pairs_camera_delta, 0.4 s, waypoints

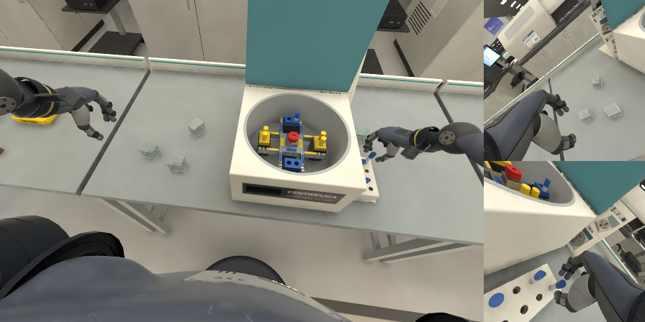R 437 -25 681, 0 53 85, -39 -78 49, 29, tips 15 25 124, 24 69 126, 6 69 125, -10 40 66, -21 39 59. L -342 -87 509, 0 52 85, -6 85 -52, 44, tips 15 -17 124, 24 -76 126, 7 -76 125, -10 -40 66, -21 -39 59. Base. Camera 666, 0 -53 -85

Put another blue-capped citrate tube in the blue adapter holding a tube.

R: position x=-1 y=+1 z=+2 rotation rx=+0.1 ry=+0.0 rz=+0.0 grip=-4 thumb thumb_x=+0 thumb_y=+4 thumb_z=+0 index index_x=+0 index_y=-5 index_z=+0 middle middle_x=+0 middle_y=-4 middle_z=+0 ring ring_x=+0 ring_y=+0 ring_z=-1 little little_x=+0 little_y=+0 little_z=+0 | L: position x=+0 y=+0 z=+0 grip=-1 thumb thumb_x=+0 thumb_y=+0 thumb_z=+0 index index_x=+0 index_y=+0 index_z=+0 middle middle_x=+0 middle_y=+1 middle_z=+0 ring ring_x=+0 ring_y=+0 ring_z=+0 little little_x=+1 little_y=+0 little_z=+0
